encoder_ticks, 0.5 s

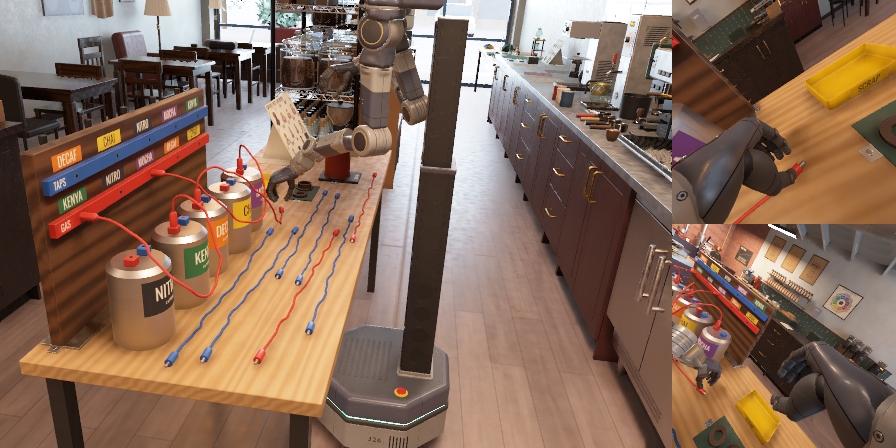R joints -4 -21 66 128 86 -96 -56, 292 -272 397, 36 30 -88, 78 41 47, 26, tips 15 26 124, 21 67 125, 4 67 125, -12 68 121, -28 70 109. L joints -21 4 -24 65 -34 -37 69, 413 -32 55, 5 -15 -99, -100 2 -6, 21, tips 15 -29 124, 21 -65 126, 4 -65 125, -13 -66 121, -27 -68 109. Torso joints 826. Base. Camera -53 1833 734, 13 -92 -37, -99 -16 4
2006,1813,2803,3509,3030,955,1406,26,15,26,124,21,67,125,4,67,125,-12,68,121,-28,70,109,1809,2090,1775,2783,1658,1624,2836,21,15,-29,124,21,-65,126,4,-65,125,-13,-66,121,-27,-68,109,826,0,0,2048

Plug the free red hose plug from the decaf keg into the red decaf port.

2005,1814,2804,3509,3029,954,1406,26,15,26,124,21,67,125,4,67,125,-12,69,121,-27,69,109,1806,2099,1775,2769,1639,1627,2858,21,15,-29,124,21,-65,126,4,-65,125,-13,-65,121,-27,-68,109,826,0,0,2048
